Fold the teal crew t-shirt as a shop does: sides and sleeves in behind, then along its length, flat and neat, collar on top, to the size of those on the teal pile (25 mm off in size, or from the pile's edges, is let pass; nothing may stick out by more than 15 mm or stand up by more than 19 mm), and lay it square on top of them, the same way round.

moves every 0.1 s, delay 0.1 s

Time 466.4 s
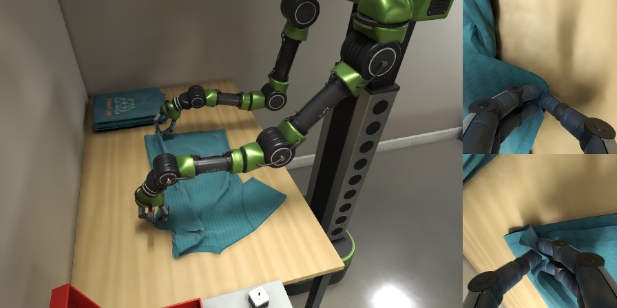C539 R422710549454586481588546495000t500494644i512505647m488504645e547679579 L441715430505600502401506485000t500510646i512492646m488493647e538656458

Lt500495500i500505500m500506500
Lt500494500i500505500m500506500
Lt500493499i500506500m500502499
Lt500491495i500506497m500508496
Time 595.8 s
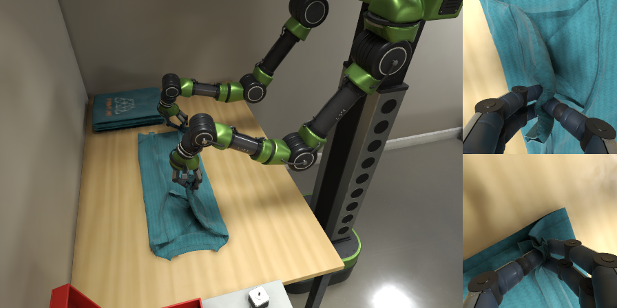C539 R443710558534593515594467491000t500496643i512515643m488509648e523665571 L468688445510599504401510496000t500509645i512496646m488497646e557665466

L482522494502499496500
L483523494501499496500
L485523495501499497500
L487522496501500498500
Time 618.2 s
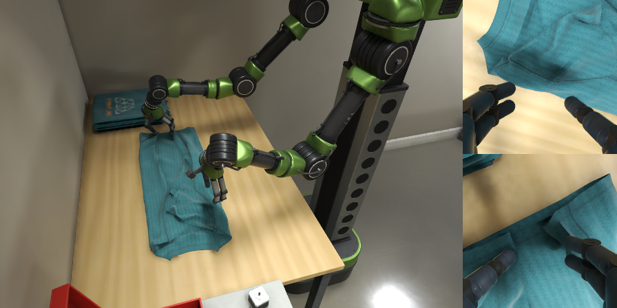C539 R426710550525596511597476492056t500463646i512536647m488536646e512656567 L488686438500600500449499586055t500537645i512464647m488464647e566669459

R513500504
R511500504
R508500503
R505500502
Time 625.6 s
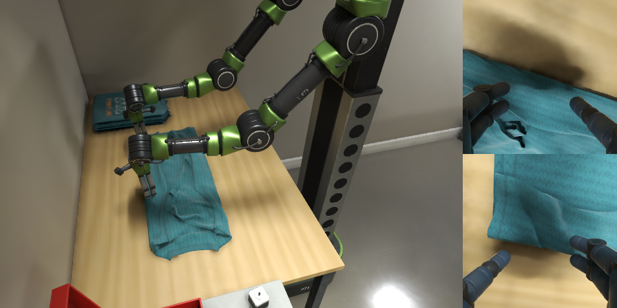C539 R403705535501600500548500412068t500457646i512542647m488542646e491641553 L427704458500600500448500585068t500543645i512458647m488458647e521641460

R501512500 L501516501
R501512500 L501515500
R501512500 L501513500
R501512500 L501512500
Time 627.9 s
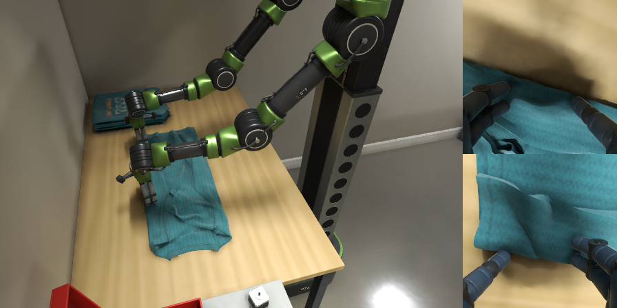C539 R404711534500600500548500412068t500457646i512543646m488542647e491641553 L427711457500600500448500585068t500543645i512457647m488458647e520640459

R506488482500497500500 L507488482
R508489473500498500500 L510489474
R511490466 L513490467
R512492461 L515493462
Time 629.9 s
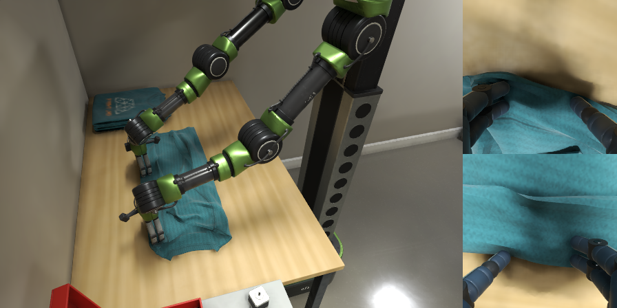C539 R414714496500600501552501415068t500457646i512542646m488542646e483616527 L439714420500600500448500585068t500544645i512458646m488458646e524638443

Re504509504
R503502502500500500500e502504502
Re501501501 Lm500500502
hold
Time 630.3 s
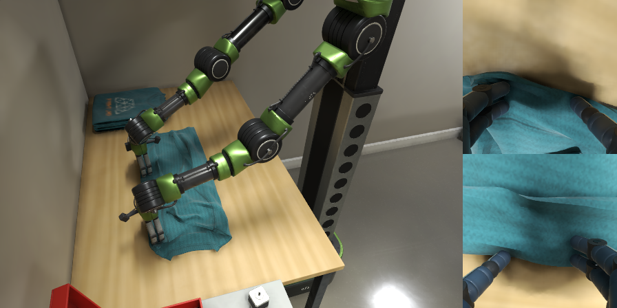C539 R414714496500600500552500415068t500457646i512542647m488542647e484619528 L439715420501600499448501585069t500544645i512458646m488458646e523638443

hold
R502501502m500501500 L502505501m500500502
R501500502 L502503501
R501497502i500501500 L502500501
R502493502 L502496501i500500501
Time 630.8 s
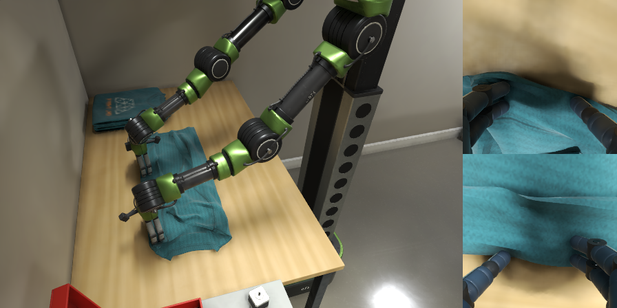C539 R414714496500600500552500415068t500457646i512542647m488542647e484619528 L439714420501600499448501585068t500544645i512458646m488458646e523638443

R503489503m500501500 L502490502t500499500
R503485503 L503485502m500499501
R504483503 L503482502501501501500t500499500i500500499
R505483503m500499500 L505482502501501501500t500501500i500500499m500500499
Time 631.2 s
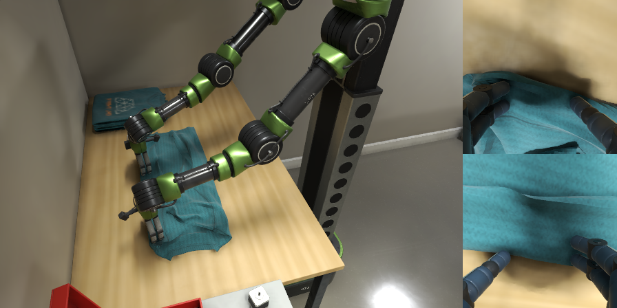C539 R414712496500600500552500415069t500457646i512543647m488543647e488626531 L439712420500600500448500585068t500543645i512458647m488458648e525639444

R508485504500501501500 L507484503501502502500t500501500
R513488506499503503500 L512486505500503503500
R523489509498505504500 L522488508499505503500
R534490512498505505500i500499500 L533489511498505504500
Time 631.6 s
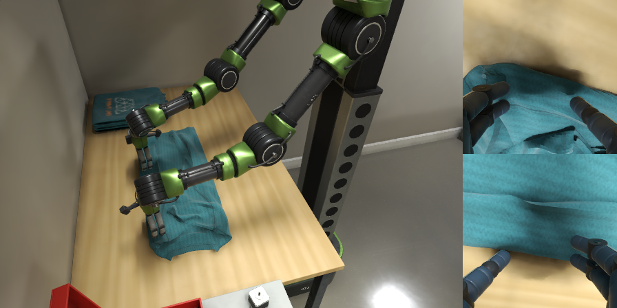C539 R416707497498600500551501414068t500457646i512543647m488542647e493633534 L441706421498600501450498586068t500544645i512458646m488458647e528642445

R545490515498505505500 L543490514498506504500
R552491517497506505500 L549492516498506504500
R553493518497506505500 L551493516498506504500
R551496517497506504500 L549496516498506503500
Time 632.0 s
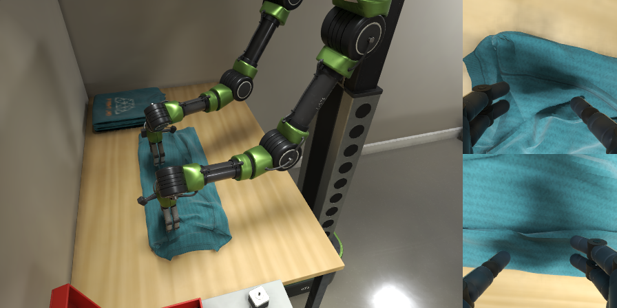C539 R432703502491600497544501410068t500457646i512542647m488542647e513651546 L457703426492600498457498590069t500544645i512458646m488458647e547655453

R546499515498506504500 L545498514498505503500
R543500514498505504500 L541500513498505503500
R540501513498505504500 L540501512497505503500
R540502513497505503500 L539502513497505503500
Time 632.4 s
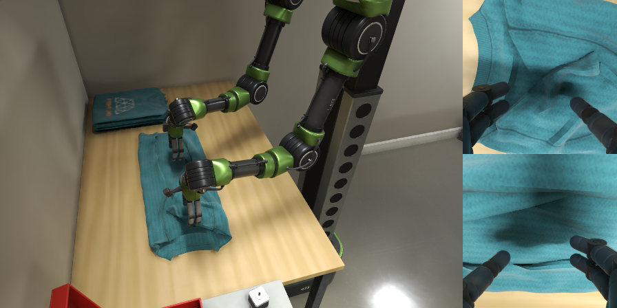C539 R447702507485599495539501408068t500457646i512542647m488542647e523657553 L471702430488599497462498593069t500544645i512458646m488458647e558659459

R539503513497505503500 L539503513497505503500
R538504513497505503500 L537504513498505504500
R535505512497505503500 L535505511498505503500
R532506511498504503500 L532506510498504503500
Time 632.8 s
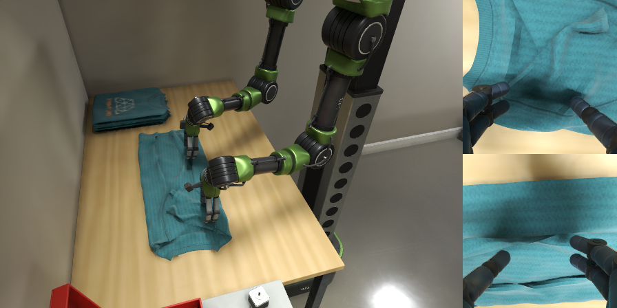C539 R460703511481598492533499406068t500457646i512542647m488542647e534661562 L484703434483598494468500595069t500544645i512458646m488458647e572662466

R527506509498504502500 L527505509498504502500
R522505507499503502500 L521505507498503502500
R515504506499502501500 L515504505
R510503504 L510503504499501501500
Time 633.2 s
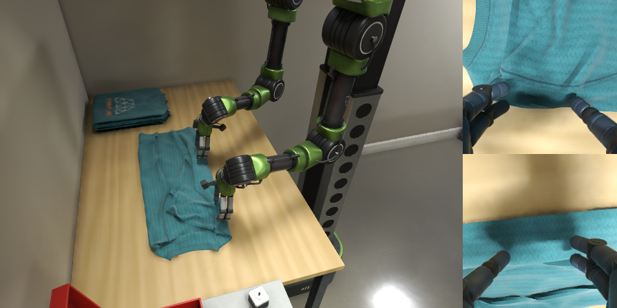C539 R470705514477597491528498404068t500457646i512542647m488542647e541663569 L494705437480598493473501596069t500544645i512458646m488458647e581663472

hold
R503500501
hold
hold
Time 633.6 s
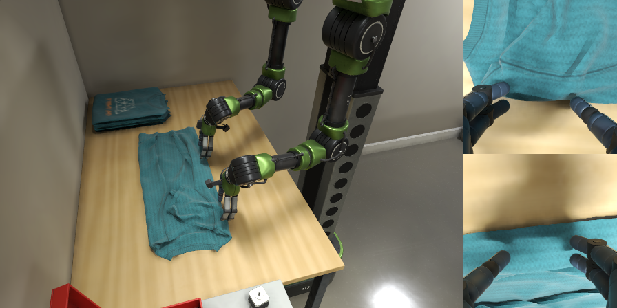C539 R473706515477597491528497404068t500457646i512542647m488542647e543663571 L496706438479597492474502596069t500544645i512458646m488458647e584663474

hold
R500501500 L501501501
R500503500 L500503501
R500507500499501500500 L500507501
R500510500 L500510500
R500513500 L500512500
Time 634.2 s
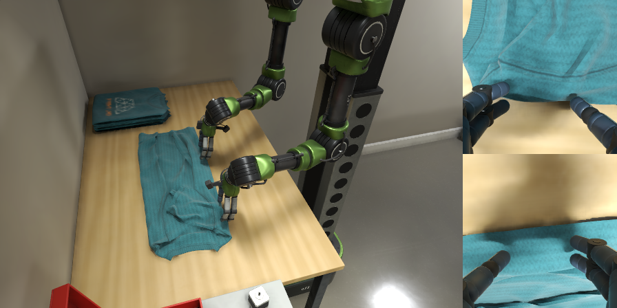C539 R472707515477597491527497404068t500457646i512542647m488542647e543663571 L496707438479597492474502596069t500544645i512458646m488458647e584663474

R501514500 L500513501
R501514500 L499513501
R501512500499500501500 L499513501499500499500
R500510500 L499510501
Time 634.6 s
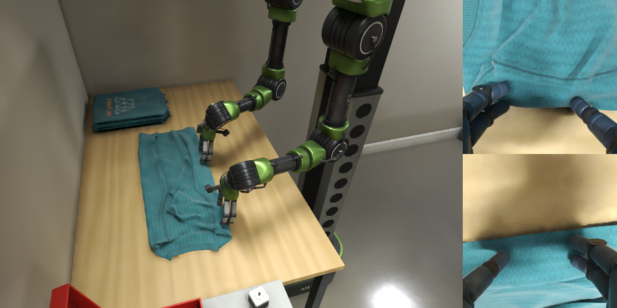C539 R472712515477597490527497404068t500457646i512542647m488542647e543663571 L496712438479597492474502596069t500544645i512458646m488458647e584663474

R500506500 L500507501
hold
Rm500501500
R501501501
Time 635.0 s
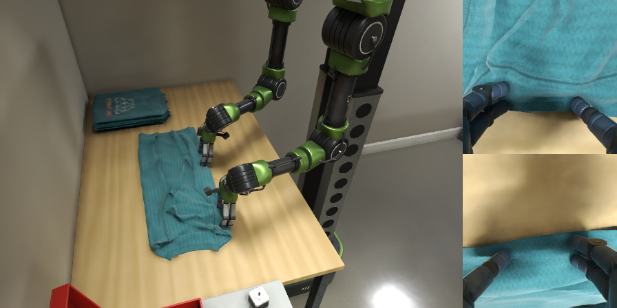C539 R472715514476596489527496404068t500457646i512542647m488542647e543663572 L495715438480598491474503596069t500544645i512458646m488458647e583663474

Lt500499500
hold
R500500501
R500499501t500499500 L501499500
R500498501 L501498500
R501495501 L500495501
R501492501m500499500 L500492502
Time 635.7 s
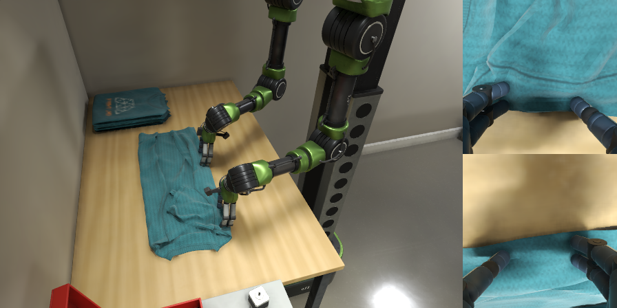C539 R472714515476596489527496404069t500457646i512542647m488543647e543663572 L496714438480598491474503596068t500543645i512458646m488458647e583663474

R500489503 L500489503500499501500
R499487504 L500487504
R499486507501500500500 L499486506
R498486509 L498485509
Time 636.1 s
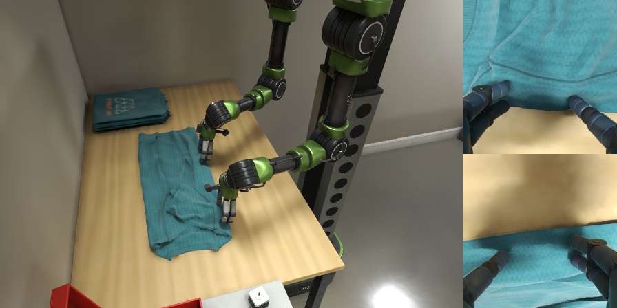C539 R472711515476596489527496404069t500456646i512542647m488542647e543663572 L495711439479597491473503596068t500543645i512458646m488458647e584663474

R497487513 L497487513
R495488518500500499500 L495488518
R492489526 L493489526
R489490534 L490490534
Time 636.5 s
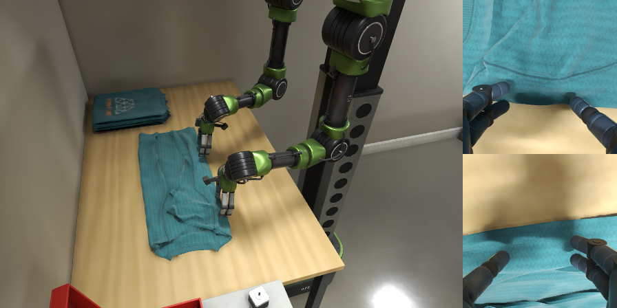C539 R470706520477597490527497404069t500456646i512542647m488542647e544663573 L494706444479597491473503596068t500543645i512458646m488458647e584663474

R488493539 L489493540
R487495542 L488495542
R487499543 L488498544
R486502544 L487501544
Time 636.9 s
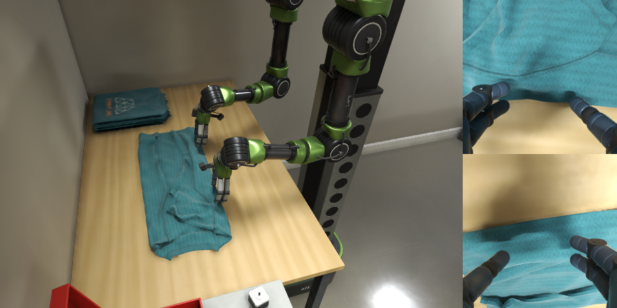C539 R466704534477597490527496404069t500456646i512542647m488542647e547663577 L489704457479597491473503596068t500543645i512458646m488458647e586663474

R487505543 L488505543
R488506539 L489507539
R492507529 L492508529
R495509518 L495508518
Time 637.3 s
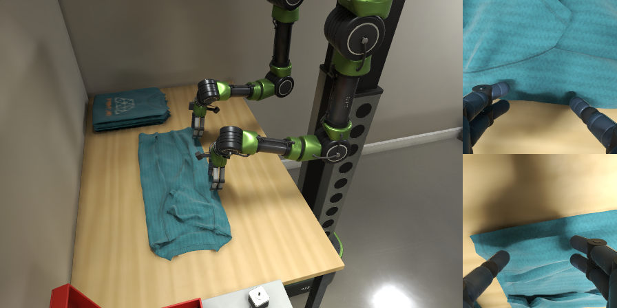C539 R461706548477597489527496404069t500456646i512542647m488542647e552663580 L485706472479597491473503596068t500543645i512458646m488458647e586663473

R498511510 L498510509
R499512505 L500512505
R500513503 L500513503
R500513502 L500513502
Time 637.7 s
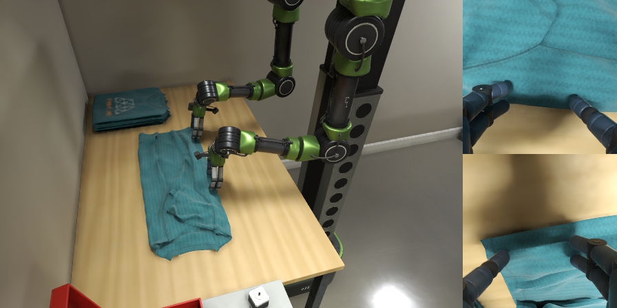C539 R460710552477597490527496404069t500456646i512542647m488542647e554663580 L484710476479597491473503596068t500543645i512458646m488458647e586663472

R500511502 L500512502
R501510501 L501510501
R501507501 L501507501
R501505500 L501504500
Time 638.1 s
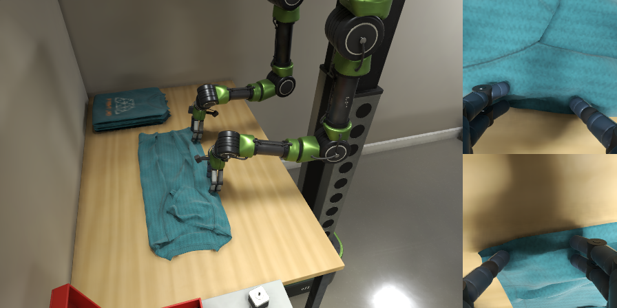C539 R459714553477597490527496404069t500456646i512542647m488542647e554663580 L484714476479597491473503596068t500543645i512458646m488458647e586663472

hold
L501502500t500501500
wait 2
Rt500501500 Li500500501
hold
R501499500500500501500t500504500i500496500m500496500 L501500500t500496500i500504500m500504500
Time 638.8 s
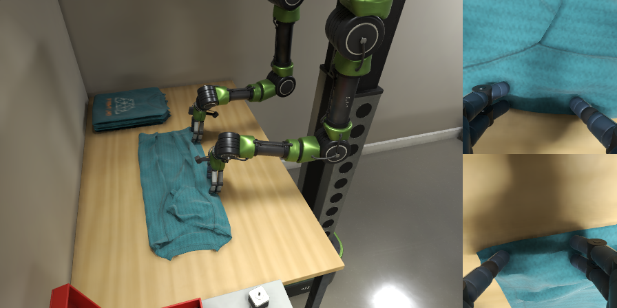C539 R459715553477597490527496404069t500456645i512542647m488542647e554663580 L484715476479597491473503596068t500543645i512458647m488458647e586663472

R501495500500500502500t500507499i500495499m500495499 L501495501t500493500i500505500m500505500
R501490500500501504500t500522496i500483498m500484498 L501490501t500479497i500516498m500516498
R500486501499501505500t500533490i500474494m500474494 L500486501501500500500t500468491i500525495m500525495
R500485501499502505500t500526493i500478496m500478496 L500484501t500474492
